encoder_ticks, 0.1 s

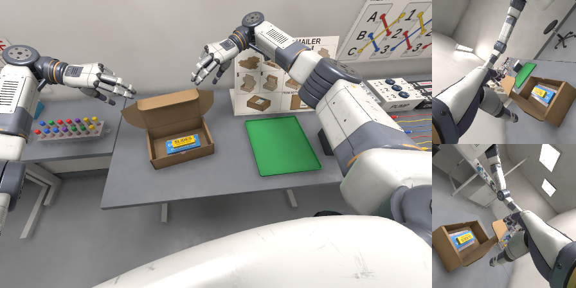R joints 76 29 -68 41 142 -99 -109, 621 -158 239, -2 60 -80, -48 70 53, 96, tips 15 -9 124, 24 103 125, 6 103 125, -10 40 66, -21 39 60. L joints 67 20 -37 44 115 -103 -100, 622 114 238, -2 -60 -80, 48 70 -53, 96, tips 15 9 124, 24 -102 125, 6 -102 125, -10 -41 66, -21 -39 60. Torso joints 711. Base. Head -19 55. Camera 118 -23 612, 55 -18 -82, -32 -95 0
2918,2382,1270,2516,3667,923,804,96,15,-9,124,24,103,125,6,103,125,-10,40,66,-21,39,60,2805,2279,1628,2553,3361,878,914,96,15,9,124,24,-102,125,6,-102,125,-10,-41,66,-21,-39,60,711,0,0,2048,1837,2672

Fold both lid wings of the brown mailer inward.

2909,2381,1268,2528,3659,937,801,96,15,-10,124,24,103,125,6,103,125,-10,40,67,-21,39,60,2802,2268,1624,2542,3355,880,901,96,15,9,124,24,-102,125,6,-102,125,-10,-41,66,-21,-39,60,711,0,0,2048,1838,2672
